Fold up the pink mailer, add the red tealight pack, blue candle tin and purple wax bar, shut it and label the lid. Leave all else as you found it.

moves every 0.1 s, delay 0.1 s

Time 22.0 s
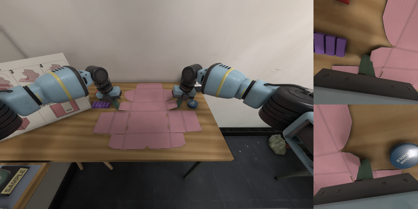C546 R530613358478597500597522502000e586552297 L443615355522598500598478502000e396551288 E499546

R493491499499500523500 L508491501501500477500e486510490
R493490500500500518500 L509491501500500482500
R495490500500500513500 L509490500500500487500
R497493500500500507500 L507494500500500493500
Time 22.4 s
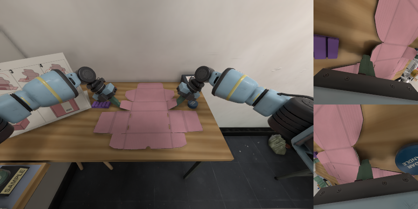C546 R527608358448586500586552502000e595558293 L447611355550586501586450502000e390556284 E499546

hold
hold
L500500500
L501500500
R497499500500500498500 L509499501500500502500
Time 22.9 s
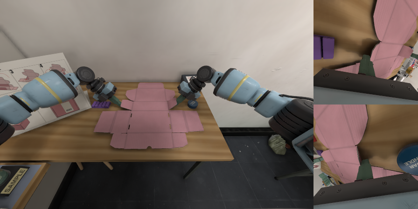C546 R527607358445584500584555502000e596559292 L448610355554584501584446502000e390557284 E499546

R493497500500500495500 L518497502500500504500
R485493500500500493500e486485508 L526493502500501507500
R477491500500501491500 L530491502500501509500
R469495500500501491500 L534495501500500509500
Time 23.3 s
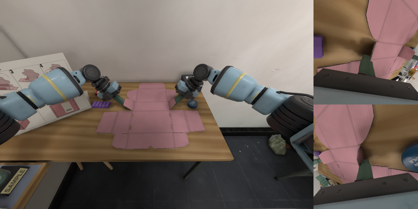C546 R525606358449586500586551502000e593556294 L453609355550587501587450502000e394555287 E499546

R466503499500500493500 L535503500500500507500
R470512500500499495500 L530512500500500505500
R479518500501500497500 L521518501500500504500e519502507
R487517499501500498500 L513518500
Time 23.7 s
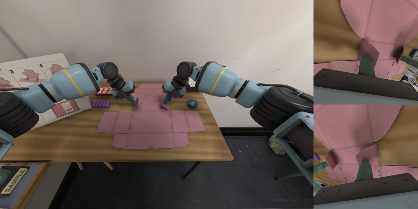C546 R510607358461592500592539502000e580553298 L469609356539592500592461501000e405553292 E499546

R494512500500500499500 L506513500
R497507500 L502507500
R499505500
hold
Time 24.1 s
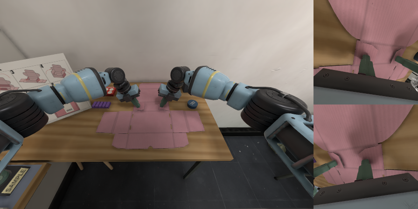C546 R506612358462593500593538502000e576555299 L473614356537593501593463501000e408555294 E499546

hold
R502488500500500500500 L501487500500500501500
R506472499500500498500 L501470498500500502500
R512462492500500496500e515476499 L497461491500500503500
R518466481500500495500e524476497 L491466481500500505500
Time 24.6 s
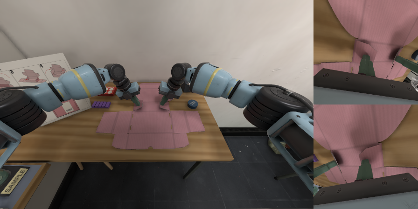C546 R508606358464593500593536502000e577552299 L473608356536593501593464501000e408551293 E499546

R525481467500500493500e536483491 L481482467500500508500e471481488
R531497456500500491500e542489487 L473497455499500509500e463486482
R533504450499500490500e541492485 L469504449499500510500e462491478
R533505450499500490500e537493484 L469505448499500510500e466492477
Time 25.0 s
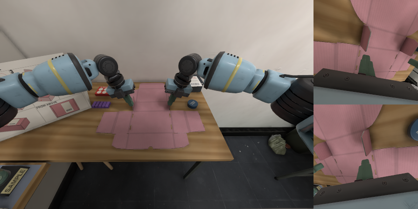C546 R516596347472596501596528502000e592544295 L467599345527596501596473501000e396543289 E499546

R531507451499500491500e533494483 L471507450499500509500
R529511454499500491500 L473510453499500509500
R526516459500500491500 L475516458499500509500
R522521463500500492500 L478521463499500508500
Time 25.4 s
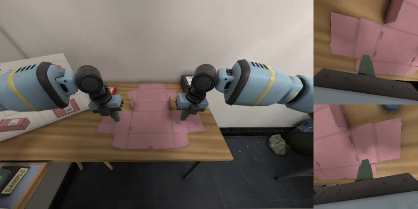C546 R531600323488599501599512501000e607542288 L453602321512599501599488501000e382541279 E499546

R518524469499500493500 L483524468499500507500
R515524476499500494500 L487525475499500505500
R508522486 L492522486499500503500
R502517495e500505500 L497518495
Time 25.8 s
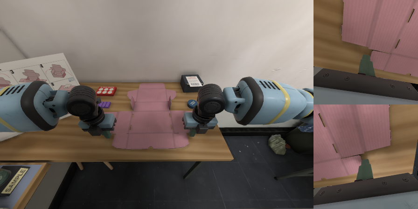C546 R540610309498600501600502501000e612545284 L445612306501600500600499502000e376544273 E499546

R500511499 L500510500
R500504501
hold
hold
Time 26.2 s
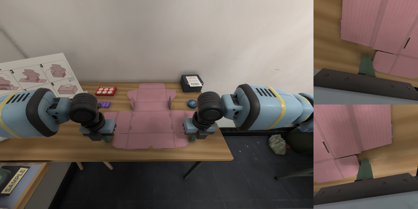C546 R540614308499600501600501501000e613546284 L444616305500600500600500501000e376546273 E499546

R494502500 L507502500500500500500
R489501499 L513501500e509498509
R490501499 L512501500
R494499500 L506499500
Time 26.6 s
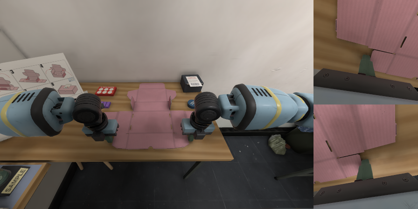C546 R537614307500600500600500501000e611547286 L447616305500600500600500501000e378546275 E499546

R495491500 L505492500
R496485501 L505485500
R504496501 L497495500
R513510500 L487510500
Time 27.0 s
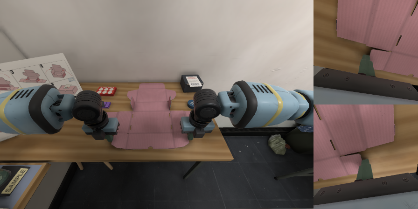C546 R537611308500600500600500501000e610545286 L448613305500600500600500501000e379545276 E499546

R511510500 L488511500
R504503500
hold
hold
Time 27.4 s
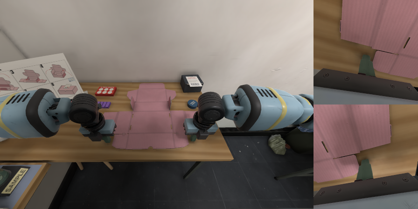C546 R541614307499600500600501501000e613547284 L444616305500600500600500501000e376546273 E499546

R493501501 L507500500
R487501502500499500500 L512501500
R489501501 L510501500
R494500500500500501500 L506501500500500499500
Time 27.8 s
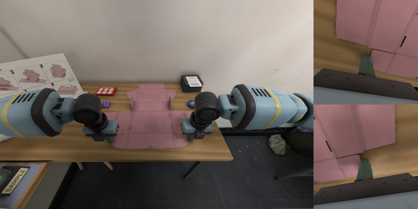C546 R537615308499600500600501502000e611547285 L447616305500600500600500501000e378547275 E499546

R496499500500500506500 L504499500500500494500
R496497500500500513500 L504497500500500487500
R496496500499500521500 L505496500500500479500e478502475
R495495499499499526500e532509471 L506495500501500474500
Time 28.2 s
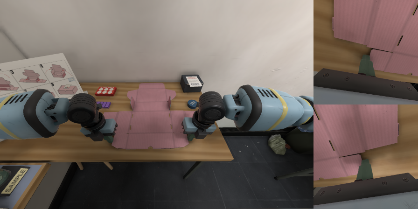C546 R537614308487599500599513501000e614548283 L448616305512599499599488502000e375548272 E499546

R494494499500499528500e531510468 L506494500501500472500
R493494499500500527500e527512469 L506494500501500473500
R494497500500500518500 L506496500501500482500
R495499500
